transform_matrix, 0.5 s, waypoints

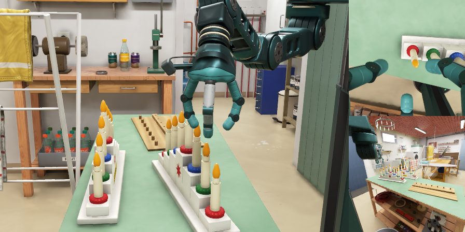R 362 579 259, 1 -1 -100, -5 -100 1, 59, tips 0 -38 153, 33 19 153, -33 19 152. Base. Camera 343 1350 479, 11 -96 -25, -99 -12 1
matrix: 0.999 -0.051 0.009 0.362 -0.051 -0.999 -0.013 0.579 0.010 0.013 -1.000 0.259; gripper: 0.059; thumb: 0.000 -0.038 0.153; index: 0.033 0.019 0.153; middle: -0.033 0.019 0.152
base: 0.000 0.000 0.000

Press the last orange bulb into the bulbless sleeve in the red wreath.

matrix: 0.999 -0.051 0.001 0.363 -0.051 -0.999 -0.001 0.581 0.001 0.001 -1.000 0.260; gripper: 0.060; index: 0.034 0.019 0.153
